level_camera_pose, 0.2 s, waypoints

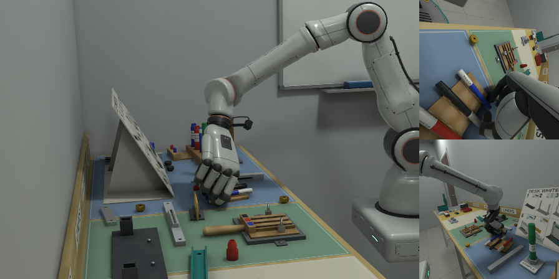R -26 474 1436, -48 87 7, 37 27 -89, 12, tips 24 43 155, 25 91 156, 9 62 106, -14 57 94, -30 55 85. Base. Camera 483, -1 21 98, 100 3 0
R493618609452587507537527411012t500500500i500500500m500500500r500500500l500500500 B500500500

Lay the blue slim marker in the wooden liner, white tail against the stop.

R493619609452587507537527411012l501500500
